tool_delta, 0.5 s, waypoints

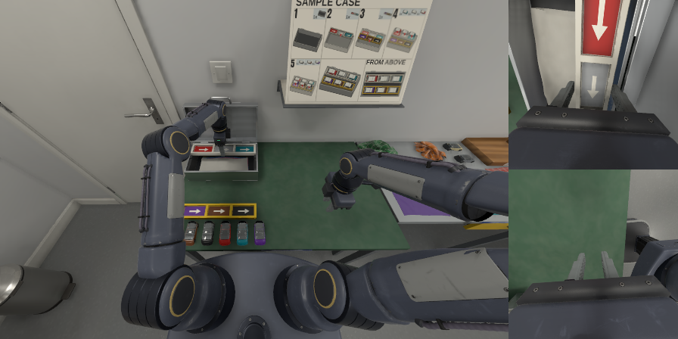R 262 549 271, 0 100 0, 0 0 -100, 30. L -156 615 615, 0 100 0, 0 0 100, 70. Base. Head 0 52. Camera 706, 0 79 61, 100 0 0

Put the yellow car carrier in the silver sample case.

L500493472500499500503 B500500500
